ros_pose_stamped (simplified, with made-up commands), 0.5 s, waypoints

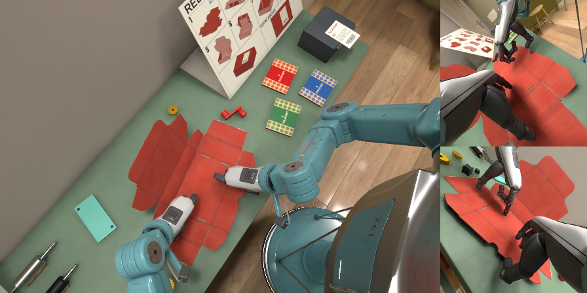R 439 -38 14, 7 1 -100, 99 9 7, 31, tips 16 15 108, 16 78 107, 6 44 74. L 528 88 12, 1 -1 -100, 0 100 -1, 71, tips 15 13 122, 15 -103 124, 6 -44 74. Base. Camera 417 109 770, 13 -29 -95, -91 -42 0
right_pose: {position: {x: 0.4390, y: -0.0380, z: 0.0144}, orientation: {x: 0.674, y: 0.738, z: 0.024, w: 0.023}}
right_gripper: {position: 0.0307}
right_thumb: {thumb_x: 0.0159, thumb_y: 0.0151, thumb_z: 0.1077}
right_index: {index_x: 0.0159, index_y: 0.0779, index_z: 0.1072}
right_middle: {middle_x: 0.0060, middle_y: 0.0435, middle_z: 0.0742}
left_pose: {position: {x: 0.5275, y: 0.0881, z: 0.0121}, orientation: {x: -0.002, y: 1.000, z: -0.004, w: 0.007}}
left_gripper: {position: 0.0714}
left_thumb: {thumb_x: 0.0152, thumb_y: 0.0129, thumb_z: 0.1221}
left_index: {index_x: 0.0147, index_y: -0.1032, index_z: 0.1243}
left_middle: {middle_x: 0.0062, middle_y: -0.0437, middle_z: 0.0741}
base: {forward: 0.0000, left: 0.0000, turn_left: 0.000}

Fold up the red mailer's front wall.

right_pose: {position: {x: 0.4770, y: -0.0369, z: 0.0394}, orientation: {x: 0.675, y: 0.737, z: 0.026, w: 0.023}}
right_gripper: {position: 0.0265}
right_thumb: {thumb_x: 0.0151, thumb_y: 0.0191, thumb_z: 0.1057}
right_index: {index_x: 0.0162, index_y: 0.0783, index_z: 0.1075}
right_middle: {middle_x: 0.0060, middle_y: 0.0428, middle_z: 0.0741}
left_pose: {position: {x: 0.5242, y: 0.0900, z: -0.0008}, orientation: {x: 0.002, y: 1.000, z: 0.006, w: 0.001}}
left_gripper: {position: 0.0566}
left_thumb: {thumb_x: 0.0126, thumb_y: 0.0058, thumb_z: 0.1232}
left_index: {index_x: 0.0182, index_y: -0.0903, index_z: 0.1275}
left_middle: {middle_x: 0.0062, middle_y: -0.0438, middle_z: 0.0750}
base: {forward: -0.0002, left: 0.0004, turn_left: 0.000}
